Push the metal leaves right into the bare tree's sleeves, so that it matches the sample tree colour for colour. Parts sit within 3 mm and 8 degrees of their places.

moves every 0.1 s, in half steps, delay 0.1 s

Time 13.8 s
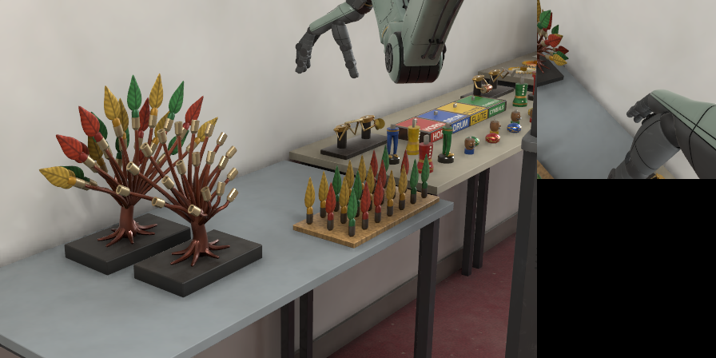C519 R537611772500600500412500548115t519487648i527625649m505626650r484626645e573586683

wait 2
Ri501500500m501500500r500488501
Ri502500500m502500500r500451492
Ri503500500m502500500r502431465
Rm502500500r503443438
Rr504475447
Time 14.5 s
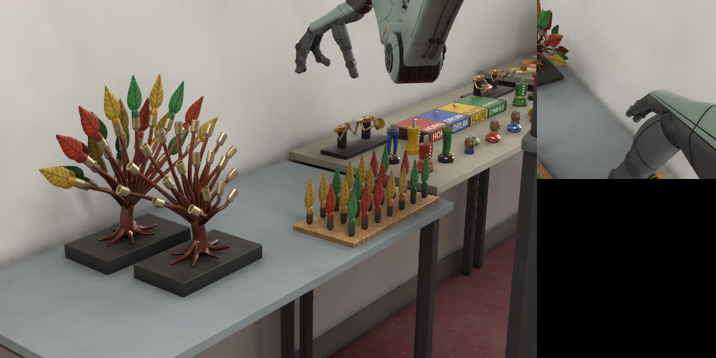C519 R537611772500600500412500548115t519487648i530625649m507626650r484561621e573586683

hold
Rr500500492
Ri500499500
R507510500t500504501i500494501m500496500
R520528502498502501500t500507501i500491501m500493500
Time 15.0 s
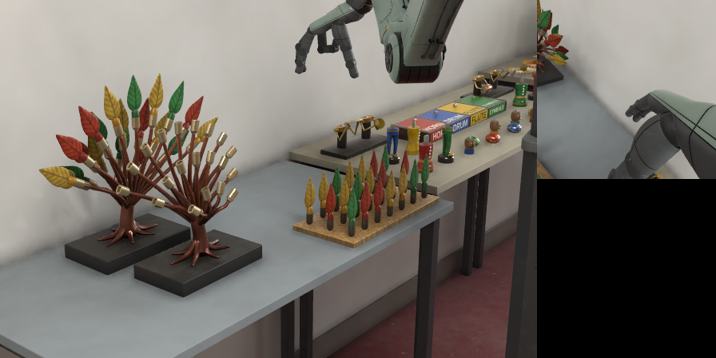C519 R537611772500600500412500548115t519487648i530624649m508626650r487548580e573586683

R534550503497506502500t500509501i500489500m500490500
R546568503497508502500t500510500i500490500m500490500
R551576504498510501500t500510500i500490500m500490500
R555580502500510500500t500510500i500490500m500490500
R555580502500510500500t500510500i500490500m500489500
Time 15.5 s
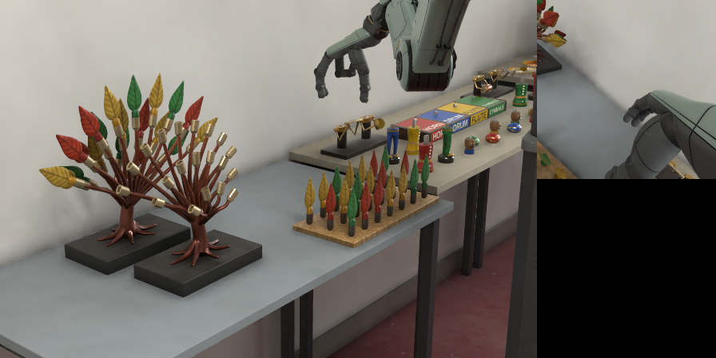C519 R548628773499600497416500554086t520503649i530606650m508610650r487548580e578589679

R557582501502512499500t500511500i500490500m500489500
R556578499503512498500t500511500i500490500m500489500
R550574498503510498500t500510500i500489500m500489500
R541558499503510498500t500510500i500489500m500489500
R529540499503508498500t500509500i500489500m500490500
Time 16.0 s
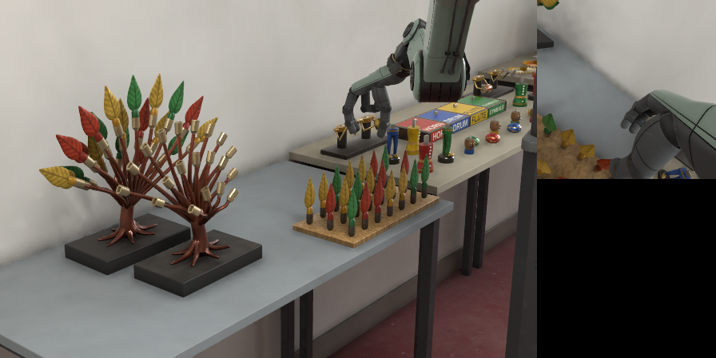C519 R563649773499600498422500562052t520519649i530589650m508592650r487548580e584593674

R518524499t500509500i500495500m500490500
R506510499t500509500i500496500m500495500
Rt500504500m500496500
Rt500504500
Rt500503499i500497499m500497499r500500499
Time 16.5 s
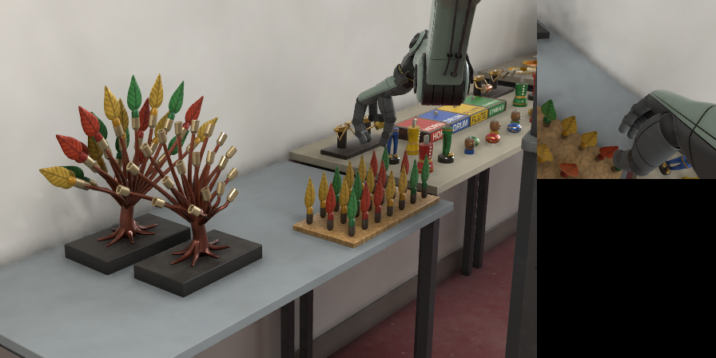C519 R567654773500600500423500564030t520531649i530580650m508581650r487548580e585594672

R500510500t500503500i500496500m500497500r500501500
R498526501501500497500t500504500i500495500m500495500
R499542503t500504500i500496500
R498552501t500504500i500495500m500495500
R500548500t500504500i500495500m500495500r500499500
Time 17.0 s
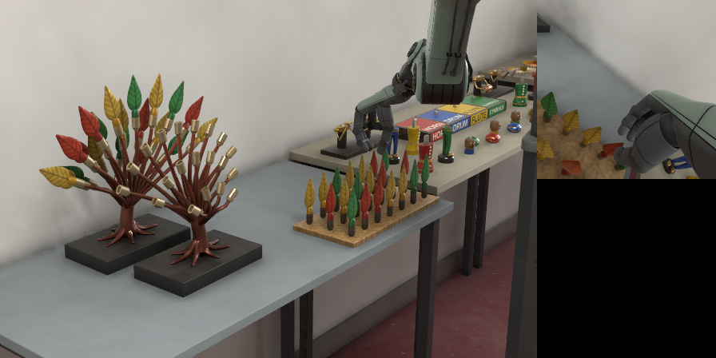C519 R567661773501600500423501564019t520536649i530574650m508575650r487549580e585594673

R500538500t499504500i500495500m500495500
R500522500t499504500i500495500m500495500
Rt500504500i500495500m500495500
R500500500t500505500i500494500m500495500
Rt500505500i500495500m500495500
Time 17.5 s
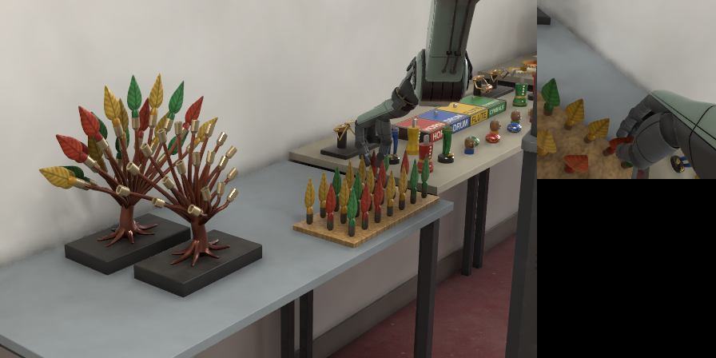C519 R566668773501600500423501564005t519542649i530566650m508567650r487548580e585593674

Rt500503500m500496500
Rt500504499i500498499m500499499r500500499
Rt501508497i499497498m500498498r500500497
R500486500t501511496i499496498m500496497r500500496
R500464500i499495498r500500496
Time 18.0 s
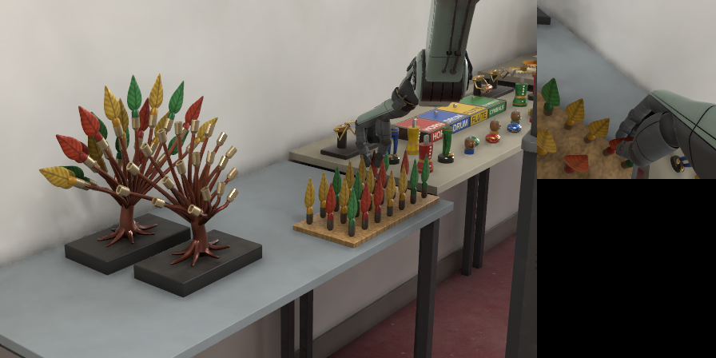C519 R567668773501600500423501564001t520545649i531564650m508565650r487548578e585593674

R497454499499498494500t501510497i499493498m499495498r500500496
R493458497496494481500r500500497
R490464494495490473500r500500497
R487468494494488466500i498495498r500501497
R486470492493490465500
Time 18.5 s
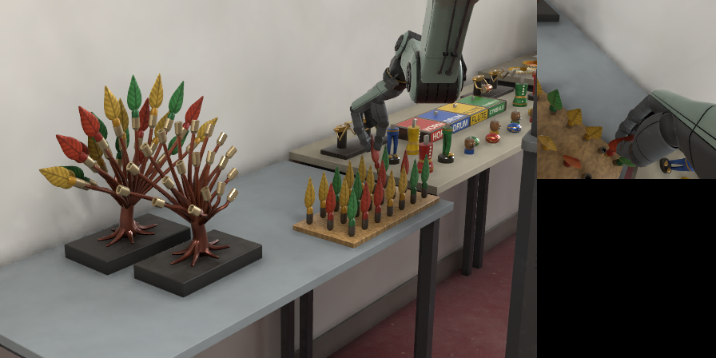C519 R566657773516599498421514560000t519545648i531563650m508564650r487548572e582594673

R484468489493492465500r500501497
R481468484495494464500
R476468479495498464500
R470468474496500463500i499494498r500502499
R465466469499502463500
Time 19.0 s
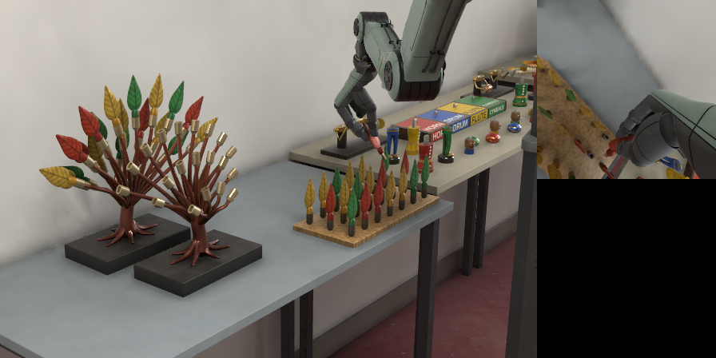C519 R562647768549587495428543554000t519545648i531563650m508564650r487550568e572593674

R460468461499504463500
R456468454502506464500
R451470445505510465500
R445472440507512465500
R441472433513512467500
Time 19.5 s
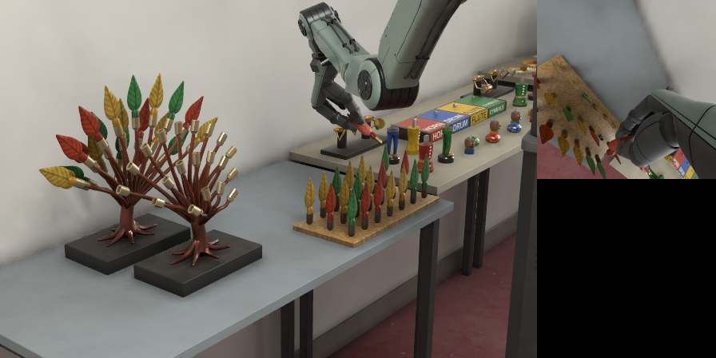C519 R551638755575566493450563560000t519545648i531563650m508564650r487551568e559595668

R438474428517512469500
R435476422520512474500
R434476421523512477500
R435478418525510480500
R434480416526506485500
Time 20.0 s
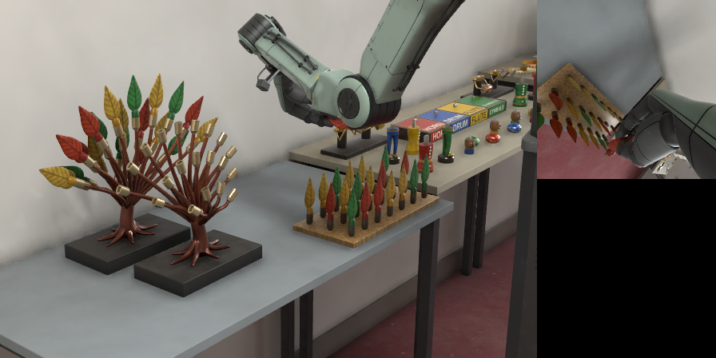C519 R534629735588547495473558577000t519545648i531563650m508564650r487551568e547600654

R435482418528504488500
R436482417527504491500
R435482415527500495500
R436484417529498499500
R435486415529496501500
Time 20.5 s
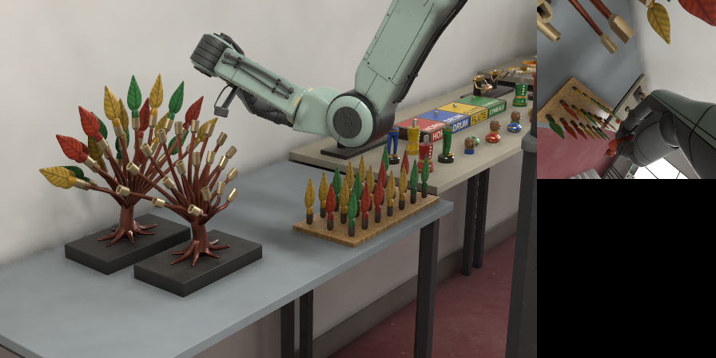C519 R516623711591540506478536591000t519545648i531563650m508564650r487551568e543604638

R435488415525492503500
R434488416522488506500
R434490416521486508500
R434494416520484509500
R435498418515482510500
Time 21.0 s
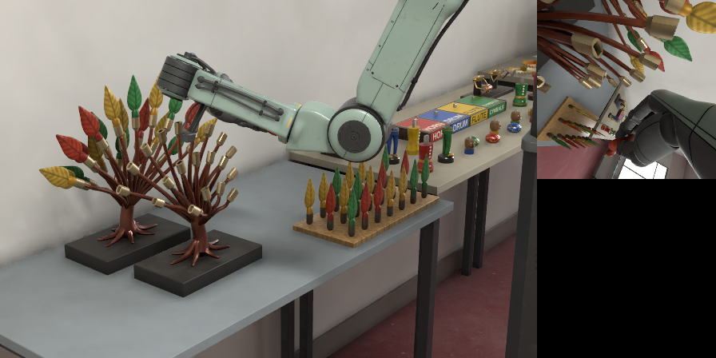C519 R498620688587542526467511594000t519545648i531563650m508564650r487551568e541606625

R433500419512480509500
R430502418508480509500
R431506420505478509500
R431510420502476508500
R430512423500476507500
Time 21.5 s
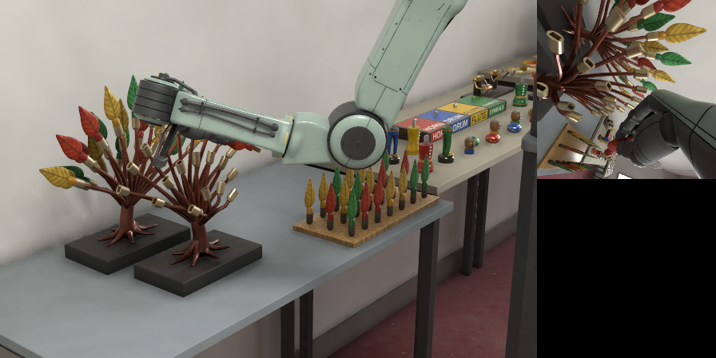C519 R478621666575546547448498585000t519545648i531563650m507564650r487551568e538605614

R430516423498474508500
R430522425495474508500
R432530429492474507500
R435538434490474506500
R440546443488476507500
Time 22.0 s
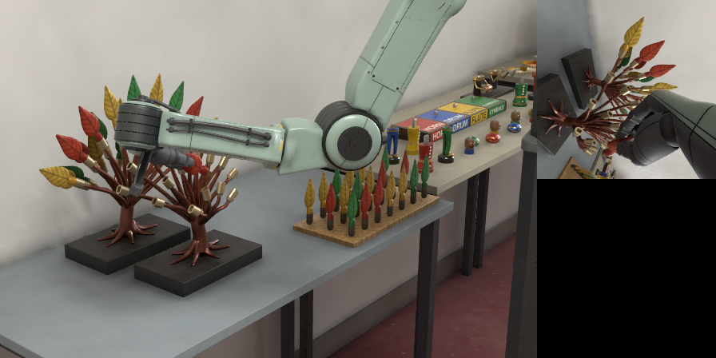C519 R459627645558552563429496570000t519545648i531563650m507564650r487551568e533603606

R451544457490482506500
R467536473491490505500
R483524487493496504500
R493510497
R498502501
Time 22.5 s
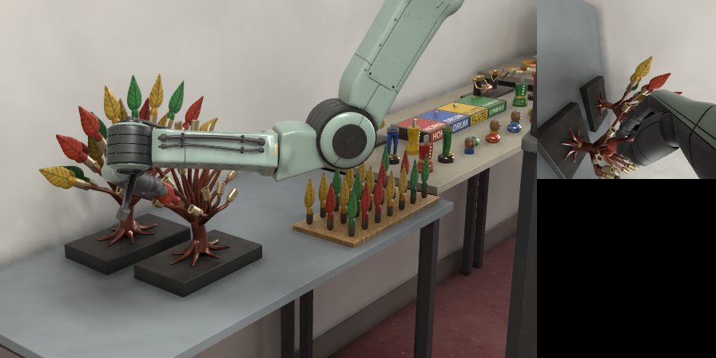C519 R449636637549558565421497562000t519545648i531563650m507564650r487551568e530601602

hold
hold
hold
R503502501503500501500
R504504502507500500500
R505506504508502502500
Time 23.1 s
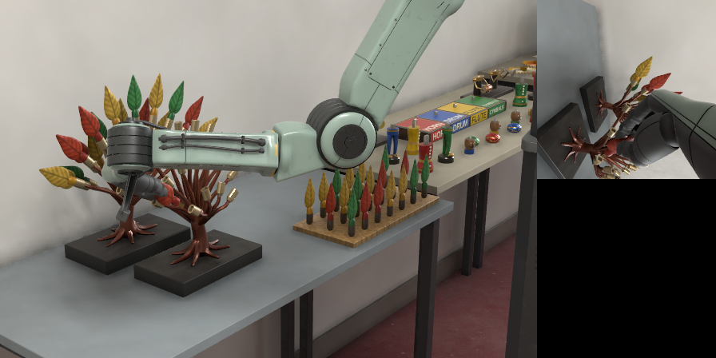C519 R449637637548558566421496562000t519545648i531563650m507564650r487551568e530601602

R505506504508502502500
R504506502509502499500
R505506501507502500500
R504506502508502502500
R505506504508502502500
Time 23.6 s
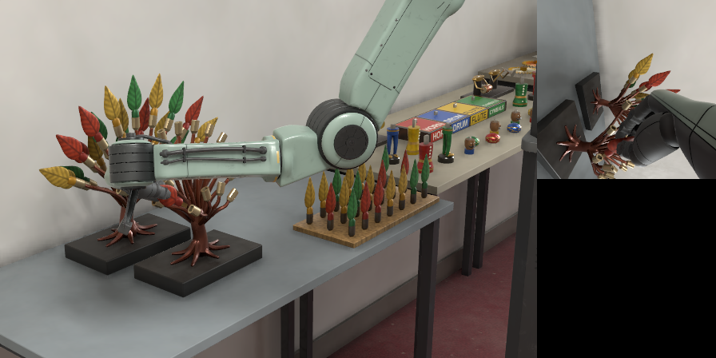C519 R450638638549553569423490563000t519545648i531563650m507564650r487551568e530601601

R505504504508502502500
R507506503508502502500t502509497i498494497m500494497
R507506503507500500500
R505506504507500500500
R505508504
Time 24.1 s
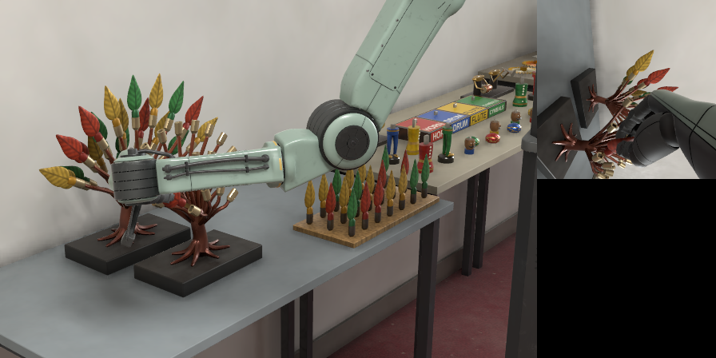C519 R452640639549548572424484563000t520545648i530563650m508564650r487551568e531601601

R506506506
R507506508
R507506508
R507506508
R505506509
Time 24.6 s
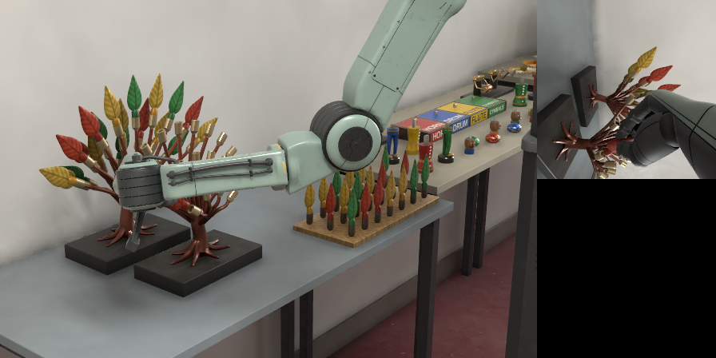C519 R453642641549548573424483563000t520545648i530562650m508564650r487551568e532602601

R505506509
R507508508
R507508508
R507506508
R507506508
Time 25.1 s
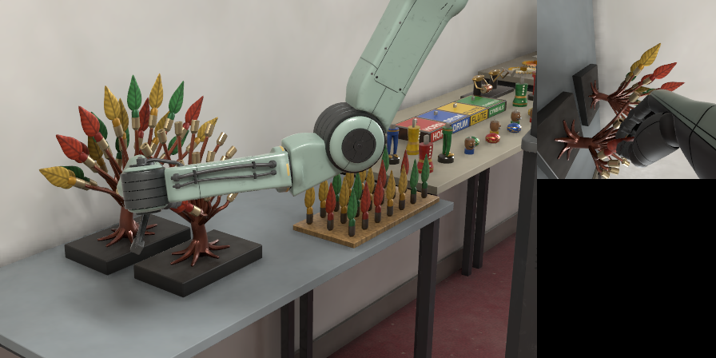C519 R455644643549548573424483563000t520545648i530562650m508564650r487551568e534603602

hold
hold
R501500502
hold
R501500502
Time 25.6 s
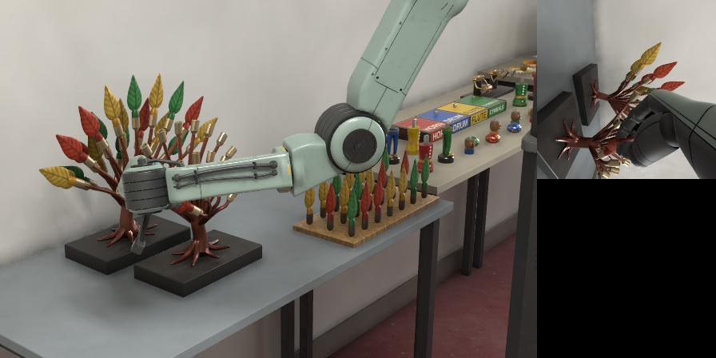C519 R455644643549548573424483563000t520545648i530562649m508564650r487551568e534603603

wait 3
Rt501505499i499497499m500498499
R503502501t500501500i500500501m500499500
Rt500499500i500501500m500501500
R503502501
Rt500499499i500501499m500501499
Rt500499500m500501500
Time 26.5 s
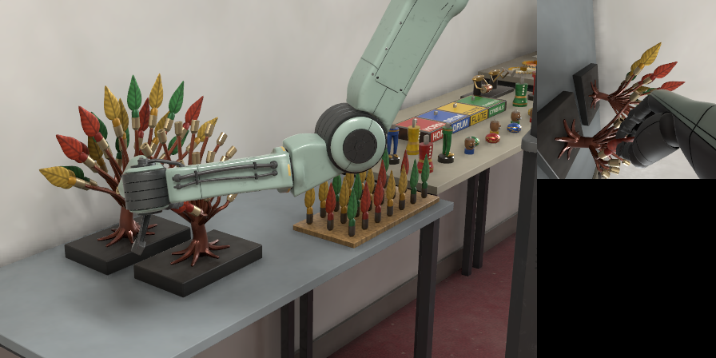C519 R455644643549548573424483563002t519543649i531564650m508565650r487551568e534603603

Rt500496500i500505500m500504500
Ri500504500m500505500
Ri500505500m500505500r500499503
R498496497i500504500r500499506
R487486487t500496500i500507500m500505500r500499506
